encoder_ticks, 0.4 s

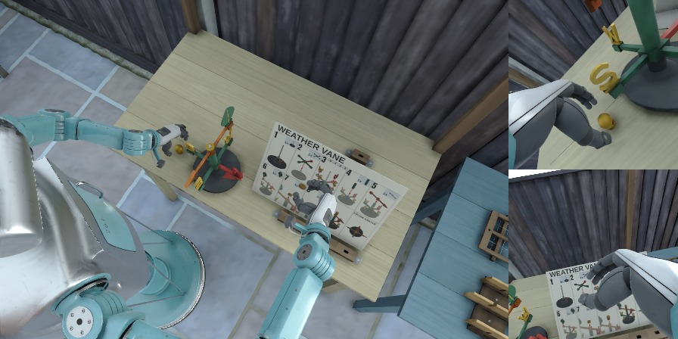R joints 106 65 -112 89 132 -26 21, 572 -273 332, 7 76 -64, 100 -8 0, 30, tips 15 24 124, 24 69 125, 7 69 125. L joints 20 33 -50 118 -2 -87 71, 410 178 55, 3 -1 -100, -96 -28 -3, 62, tips 15 -8 125, 23 -85 125, 7 -85 125. Torso joints 417. Base. Camera 300 -429 1266, 21 28 -94, 79 -61 -1
3257,2787,773,3065,3547,1747,2285,30,15,24,124,24,69,125,7,69,125,2273,2427,1481,3389,2026,1056,2854,62,15,-8,125,23,-85,125,7,-85,125,417,0,0,2048

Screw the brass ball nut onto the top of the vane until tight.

3257,2787,773,3065,3547,1747,2285,30,15,24,124,24,70,125,7,69,125,2265,2422,1477,3365,2019,1080,2858,53,15,-13,125,23,-80,125,7,-80,125,417,0,0,2048
